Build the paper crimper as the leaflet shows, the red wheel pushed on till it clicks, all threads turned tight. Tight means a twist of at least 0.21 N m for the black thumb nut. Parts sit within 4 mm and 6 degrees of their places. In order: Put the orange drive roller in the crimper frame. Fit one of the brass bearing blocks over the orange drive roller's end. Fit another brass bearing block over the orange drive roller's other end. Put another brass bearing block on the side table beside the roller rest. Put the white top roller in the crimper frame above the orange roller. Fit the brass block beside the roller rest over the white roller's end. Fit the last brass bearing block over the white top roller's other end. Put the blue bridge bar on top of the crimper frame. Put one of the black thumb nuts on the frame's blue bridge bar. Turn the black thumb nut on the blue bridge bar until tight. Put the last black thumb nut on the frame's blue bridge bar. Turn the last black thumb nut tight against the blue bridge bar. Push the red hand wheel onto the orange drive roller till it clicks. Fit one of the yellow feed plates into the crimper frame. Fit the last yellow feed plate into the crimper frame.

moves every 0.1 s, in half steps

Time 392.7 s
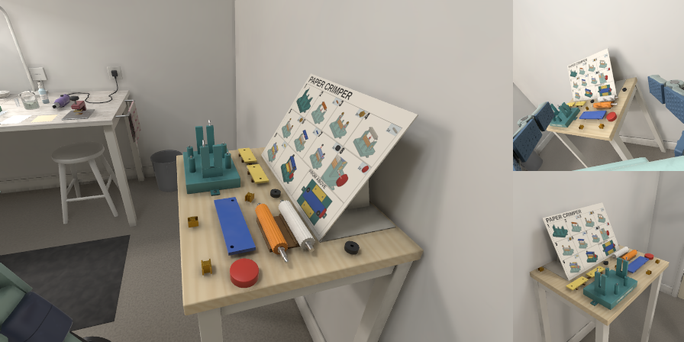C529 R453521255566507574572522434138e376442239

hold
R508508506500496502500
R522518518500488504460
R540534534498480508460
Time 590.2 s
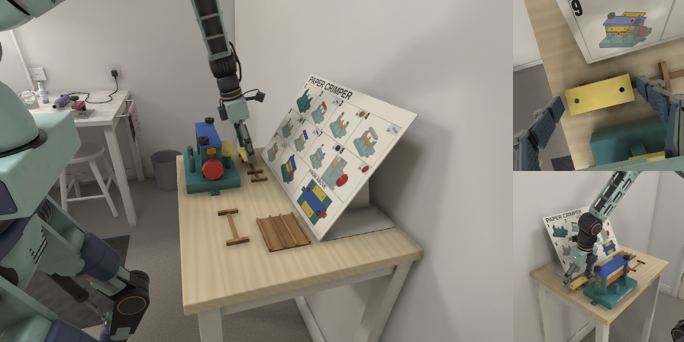C529 R494592448524597507527500404112e461459386

R500514500
hold
hold
R500498500500500500482
R500500500
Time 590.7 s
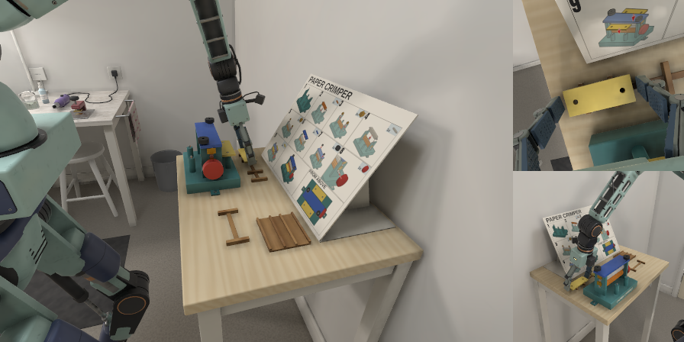C529 R494593448524597507527500404111e461460387

hold
hold
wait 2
R500500500500500500494
hold
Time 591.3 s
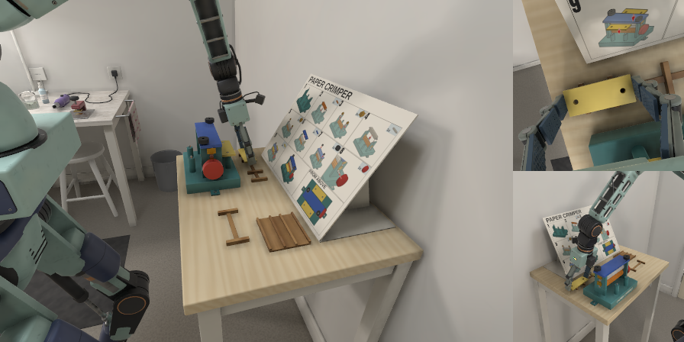C529 R495593448524597507527500404099e461460387

hold
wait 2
R498476499
R495448494
R487420486
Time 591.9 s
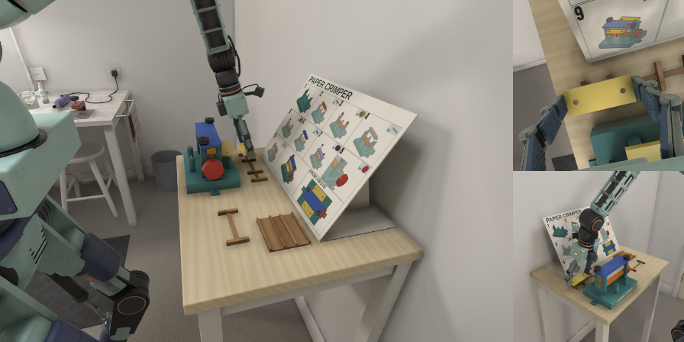C529 R494586447525597507527500404099e460457384

R480402477
R467396471
R454400464
R442410456
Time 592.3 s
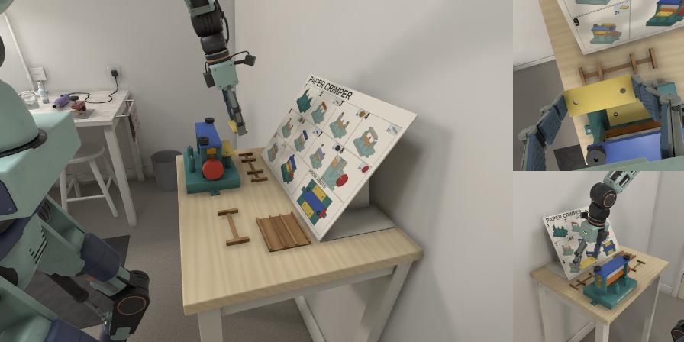C529 R486564440525597507527500404099e450441373

R431418451
R420434445
R413452441
R408476437
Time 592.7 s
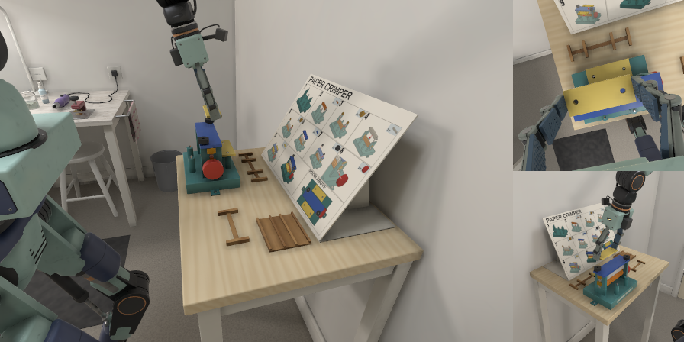C529 R468551427525596507527500404099e431426362

R407504439
R421544450
R442576464
R473588486
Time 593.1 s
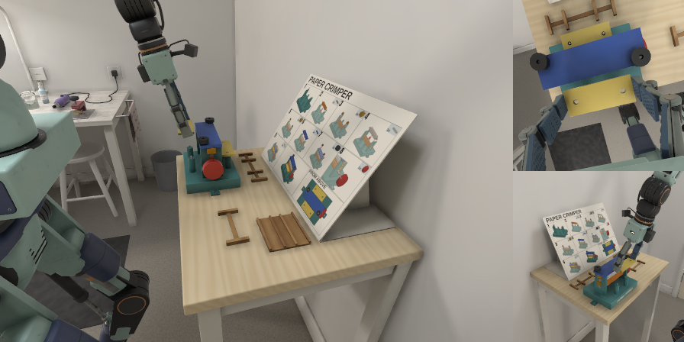C529 R453562417525597507527500404099e422422362

R498582501
R508562507e556534544
R511540505
R508518502
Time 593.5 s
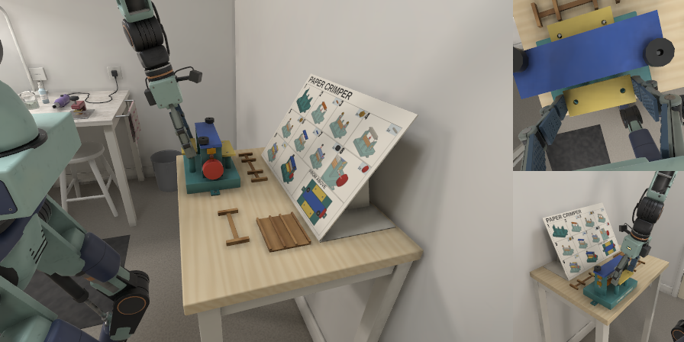C529 R455574419524597506527500404099e433429371

hold
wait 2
R500500500
R502504501
R502506501
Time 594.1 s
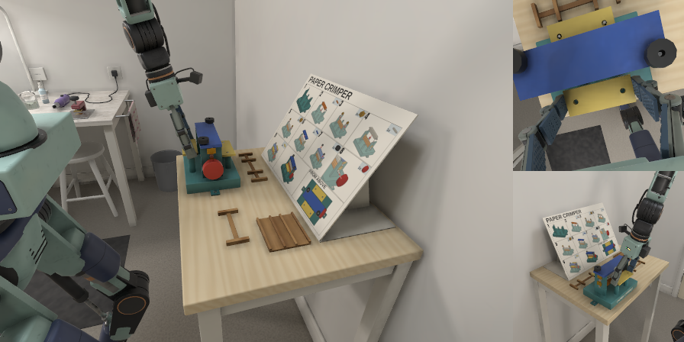C529 R455574419524597507527500404099e434430372

R502508501500498500500
R500510500
R500512500
R500512500
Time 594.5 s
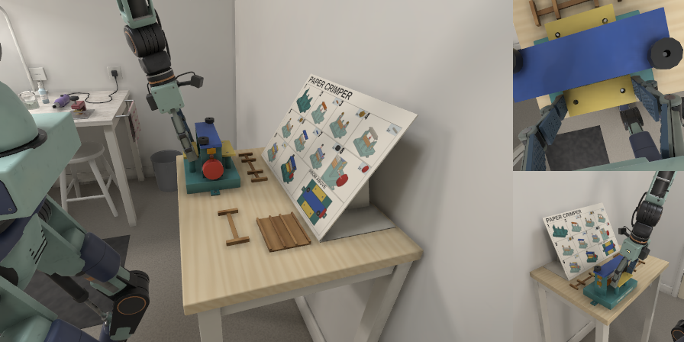C529 R455576419524597507528500404099e435431373

hold
R500502500
hold
hold
R500500500500500500510
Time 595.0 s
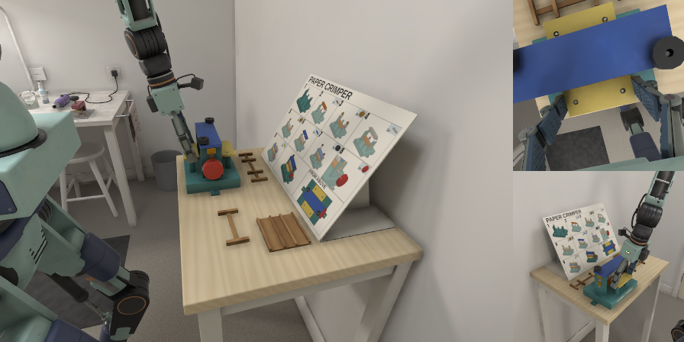C529 R455577419524597507528500404099e436431374

hold
hold
hold
R498496501
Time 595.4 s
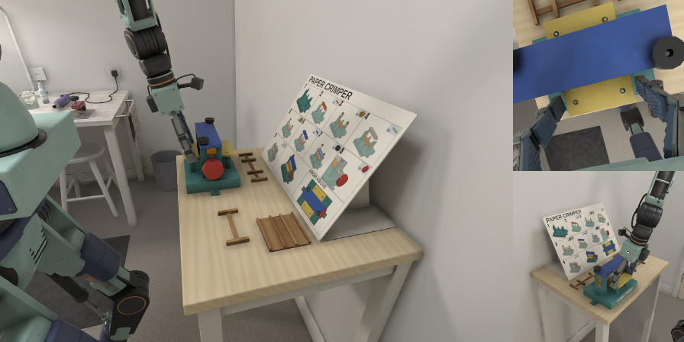C529 R455577419524597507528500404109e436431374

R494478500
R490458497
R487440494
R479432494
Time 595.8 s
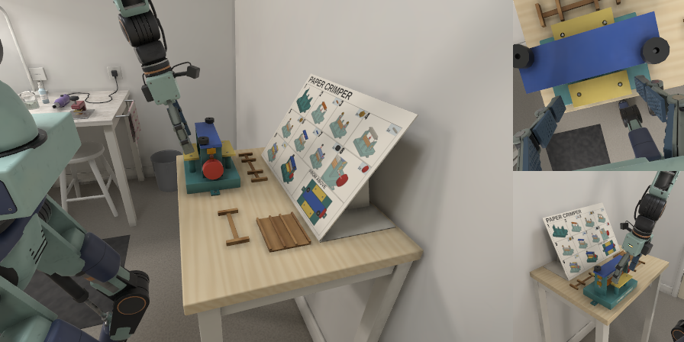C529 R453569418525597507528500404109e429426368

R469438491
R465450490
R467464492
R473480494
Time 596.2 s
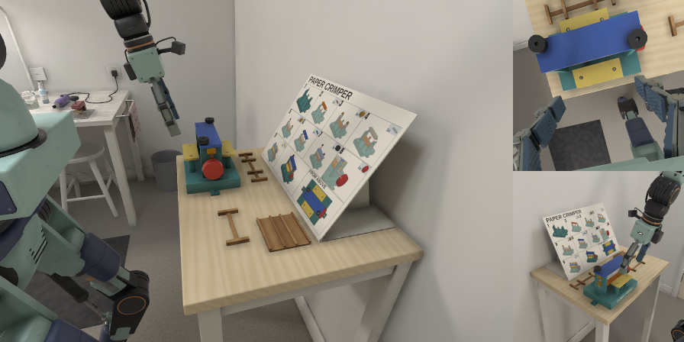C529 R446557416525597507528500404109e415420360

hold
R498500499
hold
R500500500
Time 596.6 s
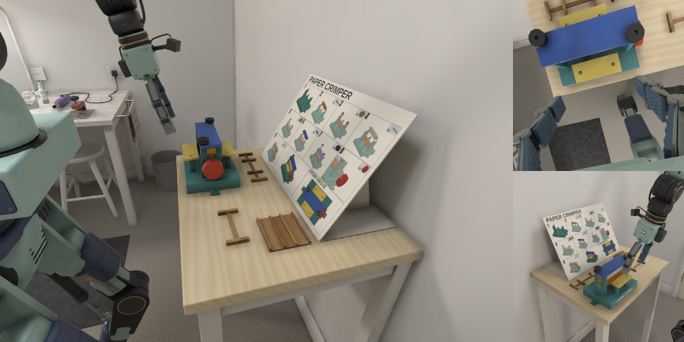C529 R445556416525597507528500404109e413420359

hold
hold
hold
hold
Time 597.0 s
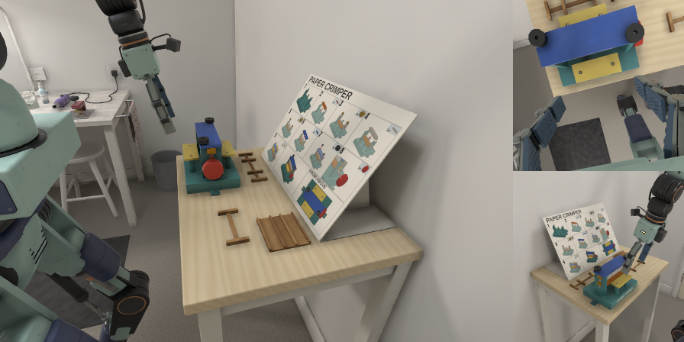C529 R445556416524597507528500404109e413420359

hold
hold
hold
hold
